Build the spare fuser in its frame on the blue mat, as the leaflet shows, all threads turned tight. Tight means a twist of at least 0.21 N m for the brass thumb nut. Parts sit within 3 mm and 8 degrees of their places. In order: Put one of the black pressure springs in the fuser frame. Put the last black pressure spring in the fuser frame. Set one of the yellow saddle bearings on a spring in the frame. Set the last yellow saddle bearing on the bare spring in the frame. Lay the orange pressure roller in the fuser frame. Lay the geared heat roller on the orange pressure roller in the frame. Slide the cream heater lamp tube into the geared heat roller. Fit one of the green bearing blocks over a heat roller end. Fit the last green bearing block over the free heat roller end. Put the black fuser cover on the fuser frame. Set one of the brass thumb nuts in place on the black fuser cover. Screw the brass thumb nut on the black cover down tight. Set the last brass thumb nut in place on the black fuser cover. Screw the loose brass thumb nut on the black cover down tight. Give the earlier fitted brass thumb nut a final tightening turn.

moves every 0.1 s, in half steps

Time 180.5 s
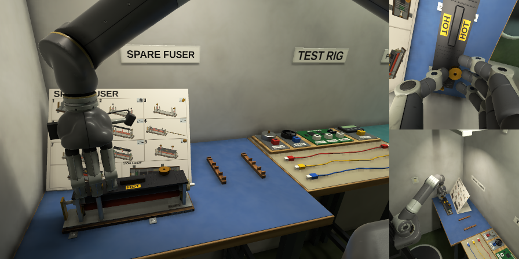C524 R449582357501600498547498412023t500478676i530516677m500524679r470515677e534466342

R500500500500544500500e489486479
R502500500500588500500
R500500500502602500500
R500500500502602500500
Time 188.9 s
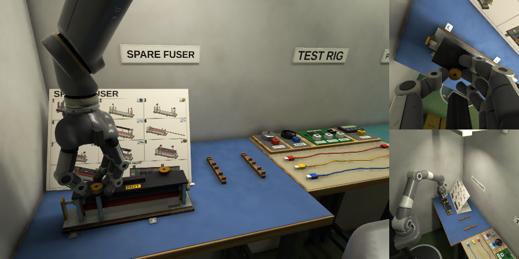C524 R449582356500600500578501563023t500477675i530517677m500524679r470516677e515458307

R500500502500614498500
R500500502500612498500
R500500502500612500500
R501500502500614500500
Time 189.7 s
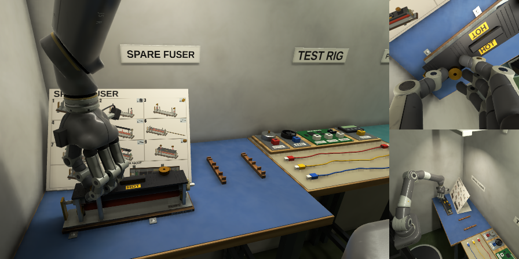C524 R449582357500600500595500468026t500476675i530518677m500525679r470517677e508462296

R500494500500396500500t500496500i500505500m500504500r500505500
R500492498500386500500t500495500i500507500m500505499r500508500
R500494498500386500500i500506501m500502499r500508501
R500496498500386500500i500505501m500499499r500506501
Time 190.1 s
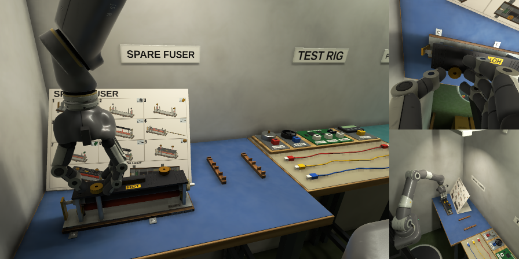C524 R449581356500600500591500542034t500472676i530524677m500529678r470524677e513458303

R502500500500388500500
R502500500500388500500t500499500r500502500
R502500499500386500500
R500500498500386500500i500501500r500501500
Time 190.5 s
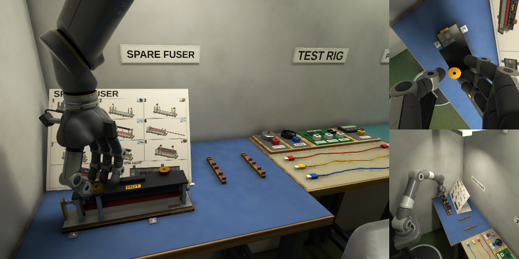C524 R449581356500600500515500599034t500471676i530527678m500528678r470527678e518457311

R502500500500390500500
R502498500500392500500
R502498500500392500500
R502500500500392500500
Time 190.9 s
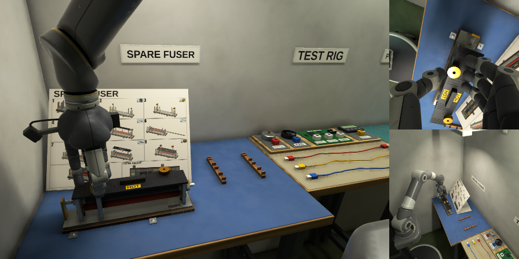C524 R449581356500600501436499577034t500471676i530527678m500528678r470527678e522456318

R500500500498394500500
R500500502500394500500
R501500502500392500500
R502500500500392498500
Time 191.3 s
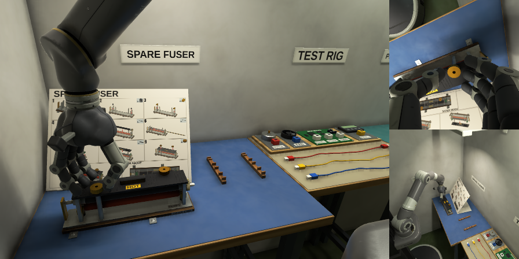C524 R449581357500600500400500505034t500471676i530527678m500528678r470527678e526457325

R500500500500394500500
R500500500500396500500
R502500500500396500500
R500500500500398500500
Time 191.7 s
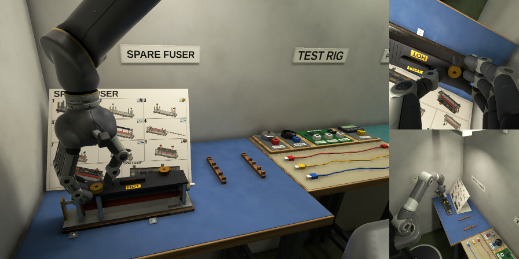C524 R449581357500600500428500431034t500471676i530527678m500528678r470527678e529459331

R500500502500398500500
R500502502500398500500
R500504500500398500500
R498506500500398500500t500508500i500492500m500492500r500492500
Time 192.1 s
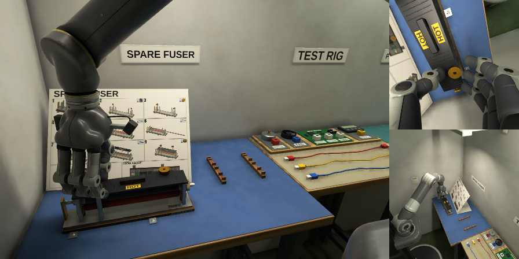C524 R449581357500600500489500401034t500471676i530527678m500528678r470527678e532461336

R498508500500398500500t500501500i500499500m500499500r500499500
R500506500500414500500t500501500i500499500m500499500r500499500
R500504500500454500500t500504500i500495500r500495500
Ri500495500r500496500
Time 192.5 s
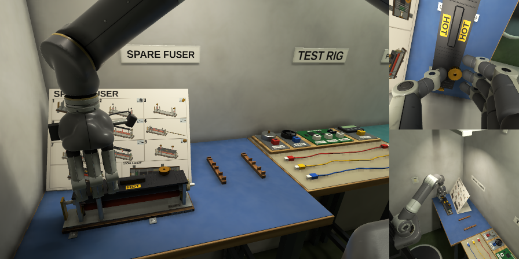C524 R449583357500600500547500412027t500475676i530522678m500526678r470522678e533464340

Ri500495500r500495500
R500498500t500499500i500499500r500500501
Rt500502499i500499500m500498500r500499500
R500498500500504500500t500505498i500498499m500496499r500498499
R502500500500536500500t500507498i500497499
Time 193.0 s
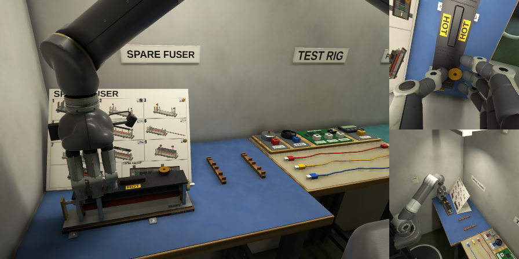C524 R449583357500600500546500411026t500476676i530519678m500526678r470520678e533464340

R502500500500576500500m500496499r500498499
R502500499500598500500t500506498m500495498r500498499
R502500499500604500500t500506498
R502498499500602500500i500499500m500495499r500498500
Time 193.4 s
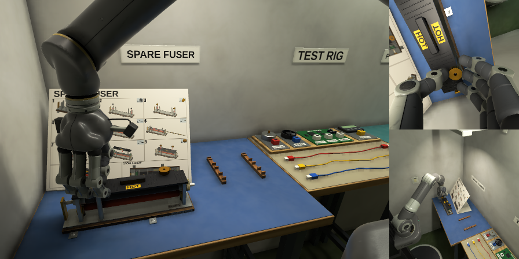C524 R449583357500600500489500401024t500478675i530517677m500525678r470518677e531462336

R500498498500602500500
R500500498500604500500
R501500496500606500500m500495499
R501498496500606500500i500499500
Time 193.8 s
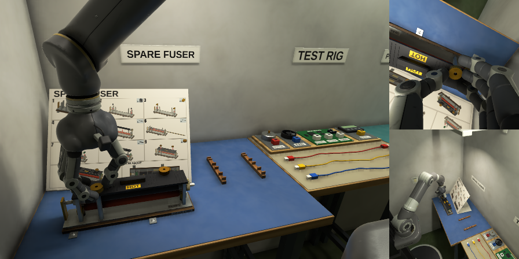C524 R450583357500600500415500447023t500478675i530516677m500525678r470516677e528459330

R499498496500606500500m500495499
R499500496500608500500t500507498
R497500497500608500500
R497498497500606500500
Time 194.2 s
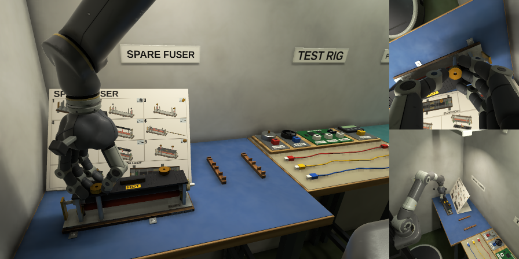C524 R450583357500600500404500527023t500478675i530516677m500524678r470516677e525458324

R497498497500606500500
R496500499500608500500
R496500499500610502500
R496500501500612500500
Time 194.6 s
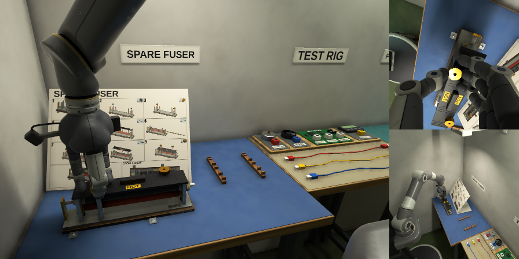C524 R450583356500600500455500589023t500478675i530515677m500524678r470516677e521457317

R498500501500612500500
R497500503502614500500
R497500503502614500500
R499500504500612500500i500499500m500494499r500499500
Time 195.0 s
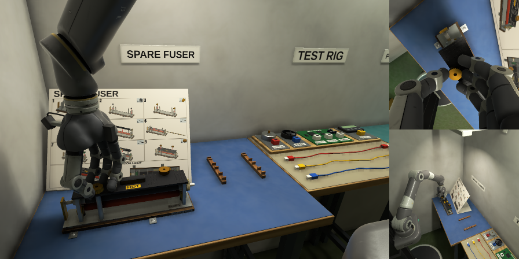C524 R449583356500600500540500592023t500478675i530515677m500525678r470516677e517458310

R499500504500612500500m500494498
R499500504500614500500
R501500504500614500500
R501500502500612498500m500493498
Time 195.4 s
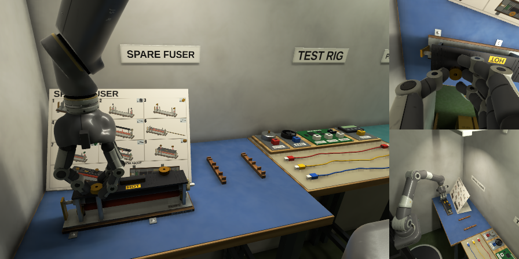C524 R449583356500600500596501528023t500479675i530515677m500525678r470515677e512460302

R501500502500612498500
R501500502500610500500m500494499
R502498500500574500500t500502499m500498499
R502498500500524500500t500499500i500501500m500501500r500501500
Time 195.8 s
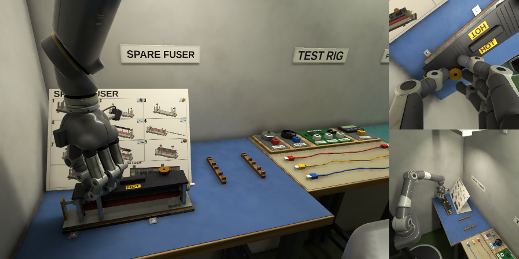C524 R449583357500600500589500455023t500479675i530515677m500525678r470515677e508463295

R502496500500464500500t500498500i500502500m500502500r500502500
R502494500500414500500t500497500i500504500m500503500r500504500
R500492498500392500500t500496500i500505500m500504500r500505500
R500492498500386500500t500494500i500510501m500504500r500509501
